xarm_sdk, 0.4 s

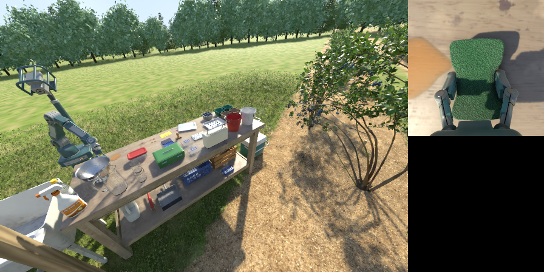R 487 343 902, 57 4 -82, 7 -100 0, 46. Base. Camera 1833 735 1751, -71 39 -58, 54 84 -9
arm.set_servo_cartesian([486.5, 342.8, 901.9, 179.7, -35.0, 4.0])
arm.set_gripper_position(564)
base.move(0.0, 0.0, 0.0)

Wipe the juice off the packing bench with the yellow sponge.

arm.set_servo_cartesian([488.3, 379.4, 901.1, 180.0, -35.0, 3.9])
arm.set_gripper_position(554)
base.move(0.1, 0.0, 0.0)
